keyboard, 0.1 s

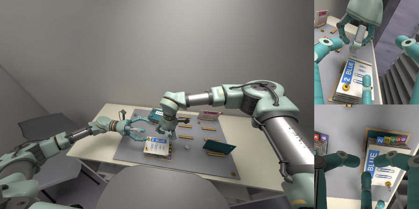R 58 519 332, 0 100 1, -51 1 -86, 25, tips 0 -20 132, 18 10 132, -18 10 132. L -63 465 321, 99 0 -15, -9 -80 -59, 95, tips 0 60 147, 45 -26 147, -47 -27 147. Base. Camera 629, 0 67 75, 100 0 0

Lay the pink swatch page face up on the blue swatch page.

R> d21 r2 w11 q1 L> d6 f1 s1 i2 l1 x18 thumb 0 -2 0 index -3 2 0 middle 3 2 0
